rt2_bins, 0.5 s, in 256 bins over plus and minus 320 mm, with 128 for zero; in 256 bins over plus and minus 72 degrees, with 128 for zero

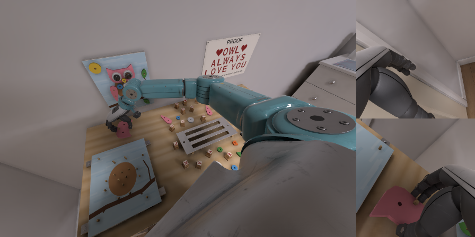R 576 -92 56, 1 0 -100, 52 85 0, 51, tips 15 14 124, 22 80 125, 4 80 125. L 282 468 167, 0 0 -100, -98 -17 0, 96, tips 15 12 123, 21 -106 124, 4 -106 125. Base. Head -43 49. Camera 143 -53 515, 48 -45 -75, -68 -73 0

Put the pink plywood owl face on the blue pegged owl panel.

0 113 137 135 127 128 180 159 128 128 128 128 128 128 128 128 128 128 128 128 128 128 128 0 128 128 128 128 128 128 128 128 128 128 128 128 128 128
